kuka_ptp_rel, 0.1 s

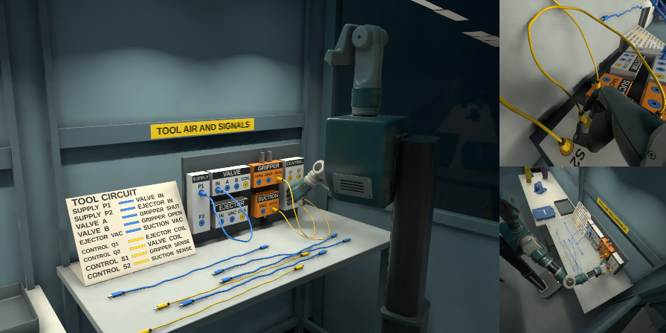R joints 17 62 -19 66 95 -43 -127, 573 -543 111, 65 -43 -63, 26 90 -35, 12, tips 17 28 106, 17 66 108, 6 43 74, -10 40 64, -22 39 58. Torso joints 852. Base. Camera -340 1050 661, 58 -79 -21, -81 -59 1

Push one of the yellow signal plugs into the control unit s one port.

PTP_REL {A1 -0.26, A2 0.04, A3 0.16, A4 0.16, A5 0.28, A6 -0.07, A7 -0.36}
SET_ring({ring_x 0.0, ring_y 0.0, ring_z 1.5})
